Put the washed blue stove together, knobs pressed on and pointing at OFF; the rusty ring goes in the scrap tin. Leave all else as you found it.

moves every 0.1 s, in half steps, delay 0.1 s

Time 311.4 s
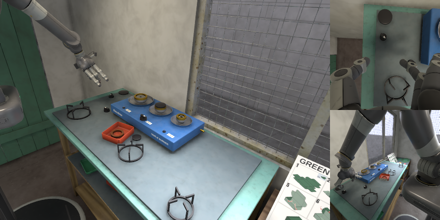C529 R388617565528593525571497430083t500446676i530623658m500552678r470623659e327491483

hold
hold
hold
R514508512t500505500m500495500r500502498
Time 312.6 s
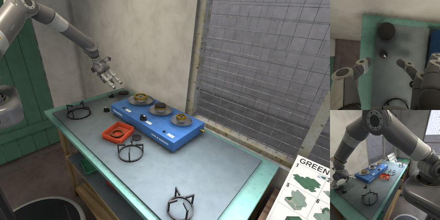C529 R407630585526594524574497433066t500453676i530620661m500542678r470621660e343511500

R567542561i500503497r500503497
R563542560500496500500t500499500i500504496r500501499
R557542554i500504496
R540536540503498499500i500503497
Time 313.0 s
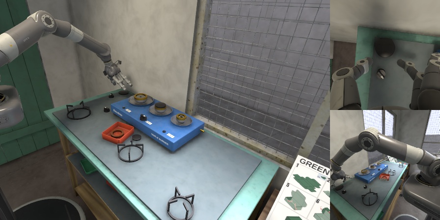C529 R422640598524594524576497435068t500454676i530620661m500544678r470625657e356532508

R521526522i500503497
R508512510i500503497
Ri500503497
hold
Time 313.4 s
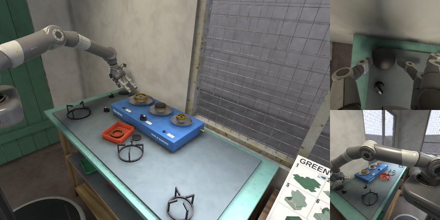C529 R428646604524594524577497436068t500453676i530619662m500545678r470625657e362545510

Ri500503497
R501498498i500506494
hold
R500500500
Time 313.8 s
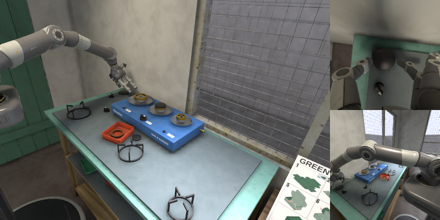C529 R428646604524594525577497436068t500453676i530618663m500545678r470625657e362544510

hold
hold
R500510500
R500522500
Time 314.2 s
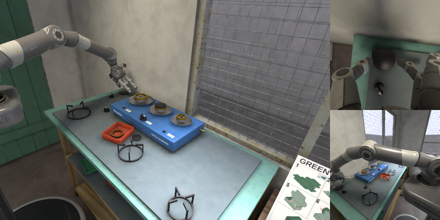C529 R428646604524594525577497436068t500453676i530619662m500545678r470625657e362544510

R502528501
R502526501
R500518500
R498512499
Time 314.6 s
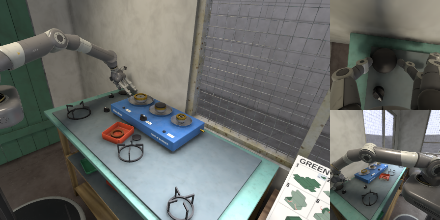C529 R428652605524594525577497436068t500453676i530619662m500545678r470625657e363548510

hold
R500502500
hold
R501500498499500502500
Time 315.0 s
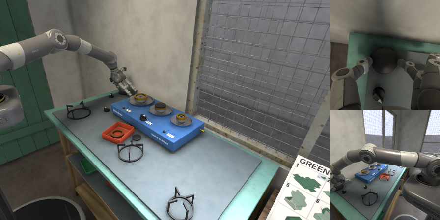C529 R428653605524594525577497436068t500453676i530619662m500545678r470625657e363549510

hold
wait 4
R500498500
hold
hold
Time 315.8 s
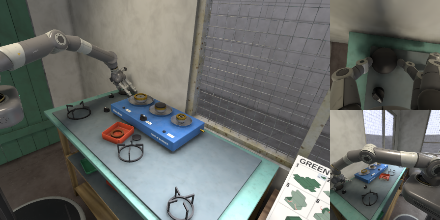C529 R428653604523594525577498436068t500453676i530619662m500545678r470625657e363550510

hold
Rt500505500m500495500
R497500501
hold
Rt500505500m500496500
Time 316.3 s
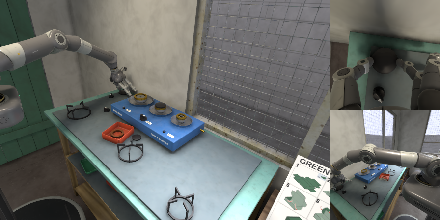C529 R428653605523594525577498436061t500456676i530619662m500541678r470625657e363550510

Rt500505500m500500501
hold
Rt500505500
Rt500505500
R503500499t500505500
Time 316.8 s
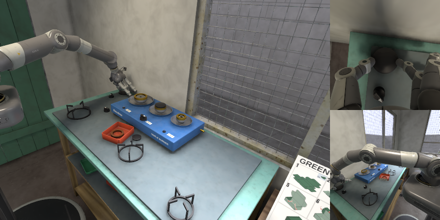C529 R428652605523594525577498436057t500461676i530619662m500541679r470625657e363549510

Rt500505500
Rt500505500m500499499
Rt500505500
Rt500505500m500499499
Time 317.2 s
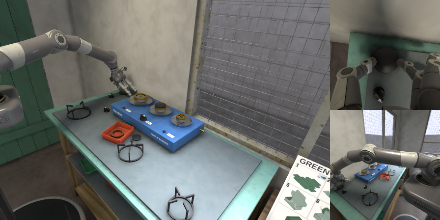C529 R428652605523594525577498436056t500464676i530619662m500543679r470625657e363550510

Rt500505500m500499500
Rt500506500m500499500
Rt500506500m500499500
Rt500506499m500499499
Rt500507499m500499499
Rt500507499m500499499
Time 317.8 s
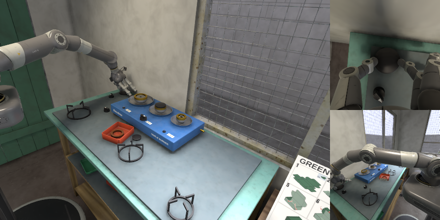C529 R428652605523594525577498436055t500468677i530619662m500546679r470625657e363550510

Rm500499500
R501502498t500506500m500499500
Rt500503499m500497500
Rt500506498i500503497m500490499r500496504
